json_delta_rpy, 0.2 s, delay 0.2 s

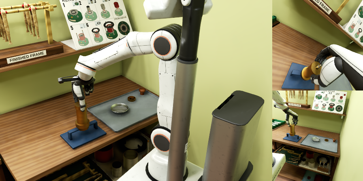R 589 -24 199, 1 -2 -100, 87 -50 2, 58, tips 22 27 176, 34 106 178, 9 106 178, -14 57 94, -30 55 85. Base. Camera -371 759 923, 54 -69 -47, -78 -62 2

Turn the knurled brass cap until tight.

{"arm": {"rotation": {"roll": -0.1, "pitch": 0.1, "yaw": -0.9}, "grip": 0.30, "thumb": {"thumb_x": 0.1, "thumb_y": 0.0, "thumb_z": -0.4}, "index": {"index_x": -0.4, "index_y": -0.1, "index_z": -0.4}, "middle": {"middle_x": 0.0, "middle_y": -1.4, "middle_z": 0.1}}}
